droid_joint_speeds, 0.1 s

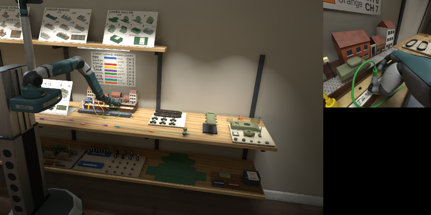R joints -62 73 80 -28 50, 361 649 43, -21 60 -77, 91 41 7, 13, tips 18 28 106, 17 67 107, 7 44 71. Torso joints 787. Base. Camera 1064 -1372 822, -13 93 -35, 99 15 4

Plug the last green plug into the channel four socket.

[0.05, -0.33, 0.34, -0.01, -0.01, 0.87, 0.000, 0.000, 0.000, 0.000, 0.000, 0.000, 0.000, -0.008, 0.012, 0.001, 0.000, 0.000, 0.00]
